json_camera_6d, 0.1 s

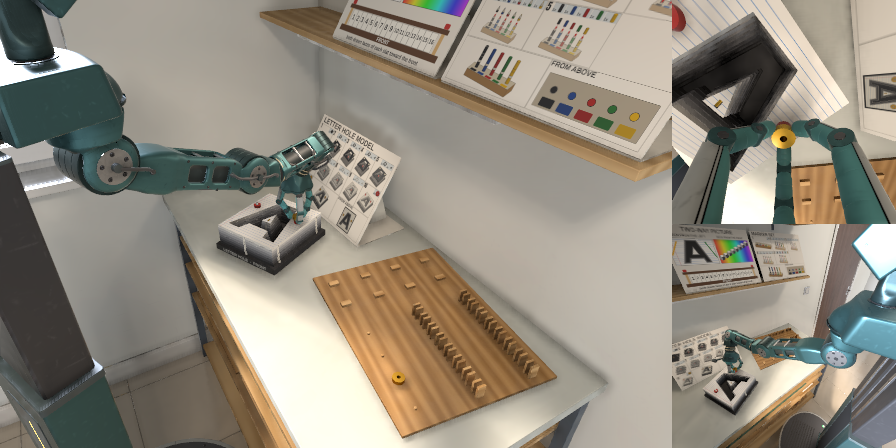R -114 -25 1421, -1 83 55, 96 15 -21, 23, tips 0 -20 152, 17 10 152, -17 10 152. Base. Camera 1713, 1 -83 -55
{"arm": {"position": [-0.114, -0.025, 1.421], "rotation": [0.262, -0.531, 0.805, 0.965, 0.154, -0.213], "gripper": 0.023, "thumb": [0.000, -0.020, 0.152], "index": [0.017, 0.010, 0.152], "middle": [-0.017, 0.010, 0.152]}, "base": [0.000, 0.000, 0.000]}

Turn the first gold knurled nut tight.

{"arm": {"position": [-0.114, -0.026, 1.421], "rotation": [0.267, -0.529, 0.806, 0.964, 0.153, -0.218], "gripper": 0.006, "thumb": [0.000, 0.004, 0.139], "index": [-0.013, -0.007, 0.131], "middle": [0.011, -0.006, 0.132]}, "base": [0.000, 0.000, 0.000]}
